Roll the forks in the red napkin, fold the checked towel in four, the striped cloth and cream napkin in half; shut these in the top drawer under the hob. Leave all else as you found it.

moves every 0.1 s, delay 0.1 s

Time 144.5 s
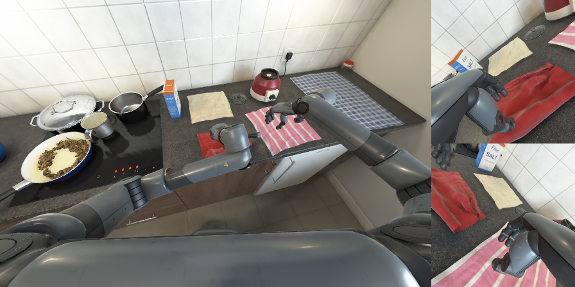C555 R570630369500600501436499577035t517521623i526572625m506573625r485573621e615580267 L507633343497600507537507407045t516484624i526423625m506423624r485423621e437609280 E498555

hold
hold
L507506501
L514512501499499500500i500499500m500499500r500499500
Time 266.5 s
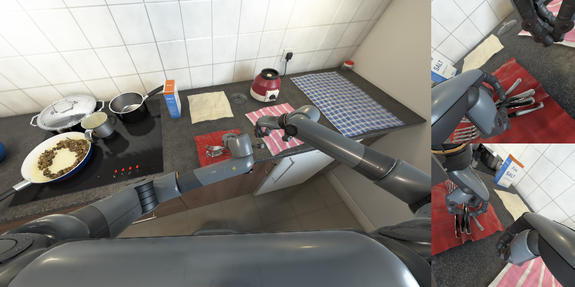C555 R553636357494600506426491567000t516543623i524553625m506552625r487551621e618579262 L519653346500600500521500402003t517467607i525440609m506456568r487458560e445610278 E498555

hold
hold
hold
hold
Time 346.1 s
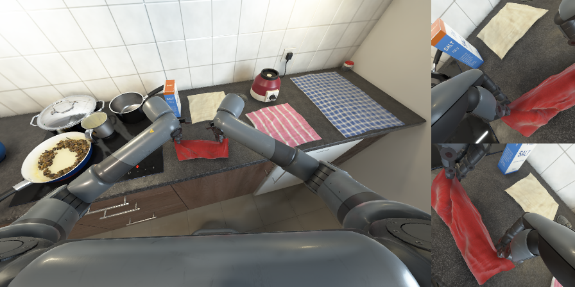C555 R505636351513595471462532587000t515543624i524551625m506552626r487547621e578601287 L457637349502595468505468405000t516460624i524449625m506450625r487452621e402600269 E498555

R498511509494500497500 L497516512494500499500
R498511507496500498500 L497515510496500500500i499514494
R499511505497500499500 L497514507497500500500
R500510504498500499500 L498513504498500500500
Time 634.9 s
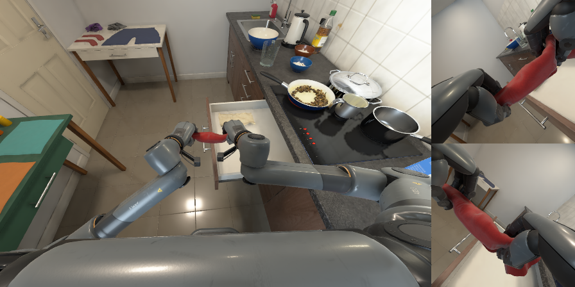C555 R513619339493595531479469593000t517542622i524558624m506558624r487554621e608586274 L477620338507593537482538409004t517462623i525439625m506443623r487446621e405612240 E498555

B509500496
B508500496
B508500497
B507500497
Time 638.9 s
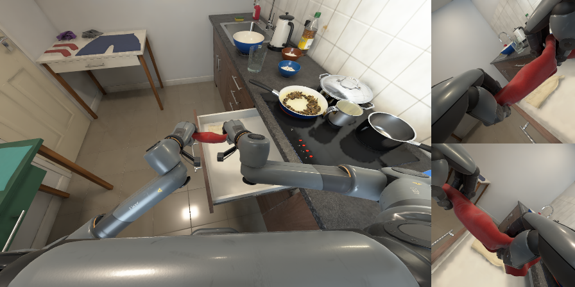C555 R513619339493595531479468593000t517542622i524558624m506558624r487554621e608586274 L477620338507593537482538409004t517462623i525439625m506443623r487446621e405612240 E498555

B510500495
B509500496
B509500496
B508500497
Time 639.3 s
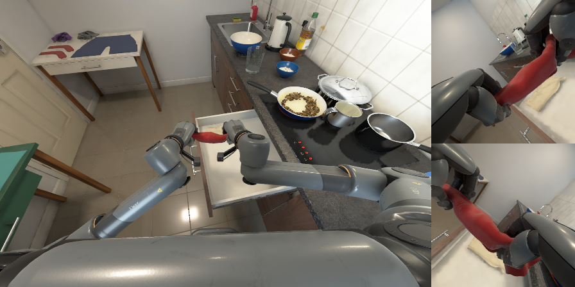C555 R513619339493595531479469593000t517542622i524558624m506558624r487554621e608586274 L477620338507593537482538409004t517462623i525439625m506443623r487446621e405612240 E498555

B506500497
B505500498
hold
B502500499
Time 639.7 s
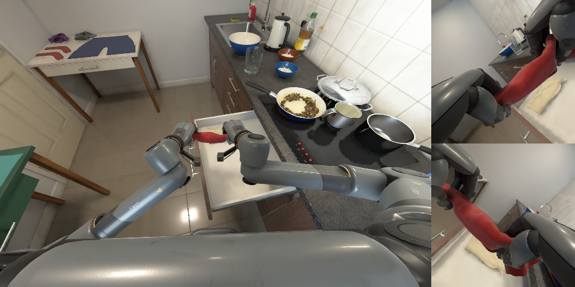C555 R513619339493595531479468593000t517542622i524558624m506558624r487554621e608586274 L477620338507593537482538409004t517462623i525439625m506443623r487446621e405612240 E498555

hold
B502500500
B503500499
B505500498
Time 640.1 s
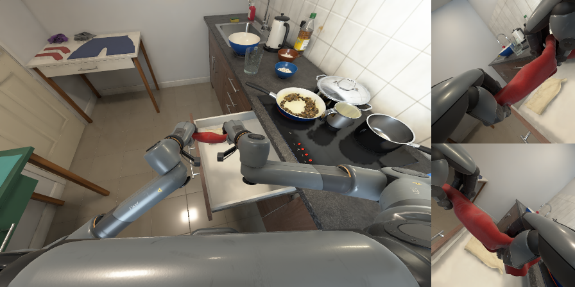C555 R513619340493595531479468593000t517542622i524558624m506558624r487554621e608586275 L477620338507593537482538409004t517462623i525439625m506443623r487446621e405612241 E498555

B506500497
B508500496
B509500495
B510500495
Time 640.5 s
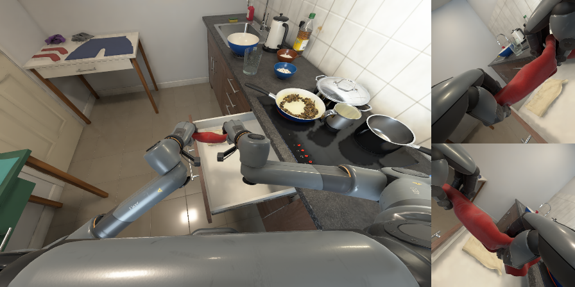C555 R513619340493595531479468593000t517542622i524558624m506558624r487554621e608586274 L477620338507593537482538409004t517462623i525439625m506443623r487446621e405612240 E498555

B510500495
B510500495
B509500496
B509500496
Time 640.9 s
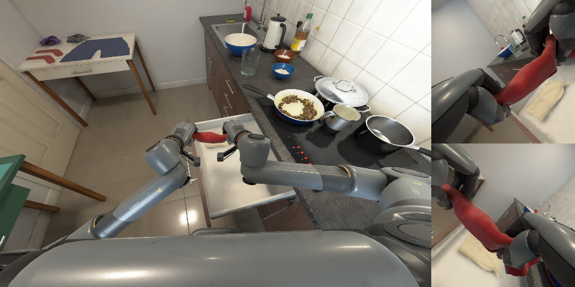C555 R513619339493595531479469593000t517542622i524558624m506558624r487554621e608586274 L477620338507593537482538409004t517462623i525439625m506443623r487446621e405612240 E498555

B508500497
B506500497
B504500498
hold
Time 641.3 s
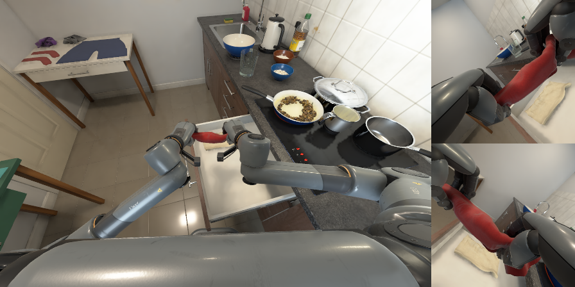C555 R513619339493595531479469593000t517542622i524558624m506558624r487554621e608586274 L477620338507593537482538409004t517462623i525439625m506443623r487446621e405612240 E498555

hold
hold
hold
hold
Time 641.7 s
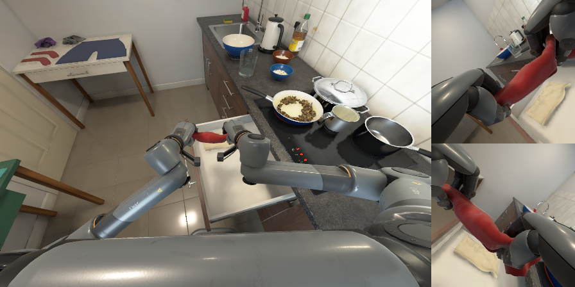C555 R513619340493595531479468593000t517542622i524558624m506558624r487554621e608586275 L477620338507593537482538409004t517462623i525439625m506443623r487446621e405612241 E498555

R507505521499497500500 L508504515498497500500
R514510541498493499500 L516509530497494500500
R518513549497492499500 L521512536496493501500
R516514547497492500500e502485510 L520514534496492501500
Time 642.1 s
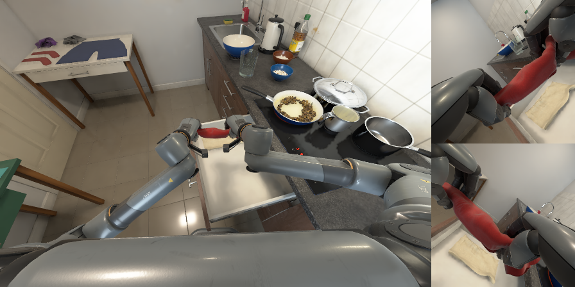C555 R518623353492596527472472592000t517542622i524558624m506558624r487554621e610581276 L482623348504594534489534407004t518462623i525439625m506443623r487446621e414615251 E498555

R513515542498492500500e497488513 L516515531497492500500
R510516538499492499500e495492513 L512516529497493500500
R507517534498492499500 L509518527497493500500
R505520532498493499500 L507520527497493500500
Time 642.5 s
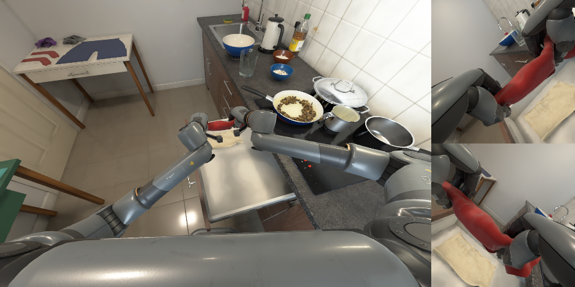C555 R522629369490597524462474589000t517542622i524558624m506558624r487554621e608577281 L487630360500596530499530405004t518462623i525439625m506443623r487446621e423616260 E498555

R503523530498496499500 L504523527496496500500
R501526527497498498500 L502525526496499500500
R500528525497500498500 L501529525497500500500
R499531523497501498500 L500532525497500499500e508493516
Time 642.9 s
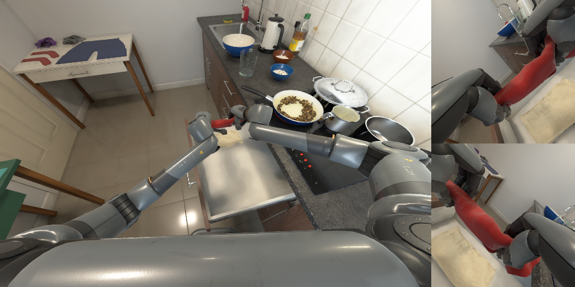C555 R523640381491598518456479587000t517542621i524558624m506558624r487554621e602578288 L488640371498597524504524403004t518462623i525439625m506443623r487446621e431615268 E498555

R499533521497500498500 L500533523496500499500
R498533520497500498500 L500534521496501500500
R499531516497500498500 L500533517496501500500e504490518
R499529512497500498500 L499530513496500499500e502489517
